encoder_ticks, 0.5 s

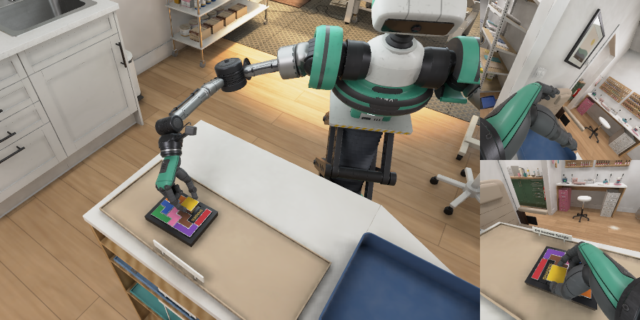R joints -5 71 21 80 102 -53 9, 511 -537 50, 23 56 -80, 93 -37 0, 21, tips 15 20 125, 15 70 126, 6 43 66, -10 41 60, -21 41 54. L joints 74 41 -25 130 32 -89 115, 517 129 429, 69 -67 -27, -72 -68 -14, 96, tips 15 12 123, 21 -106 124, 4 -106 125, -13 -107 122, -28 -104 102. Torso joints 234. Base. Camera 1082 -292 836, -69 -12 -71, -17 98 0
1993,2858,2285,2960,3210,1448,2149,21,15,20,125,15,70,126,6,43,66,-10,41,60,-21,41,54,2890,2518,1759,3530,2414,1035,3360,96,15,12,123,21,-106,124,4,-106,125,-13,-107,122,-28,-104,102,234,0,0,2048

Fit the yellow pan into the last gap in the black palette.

1992,2861,2278,2962,3207,1450,2166,7,15,26,124,15,64,124,6,43,66,-10,41,60,-21,40,54,2890,2518,1759,3530,2415,1035,3360,96,15,12,123,21,-106,124,4,-106,125,-13,-107,122,-28,-104,102,234,0,0,2048
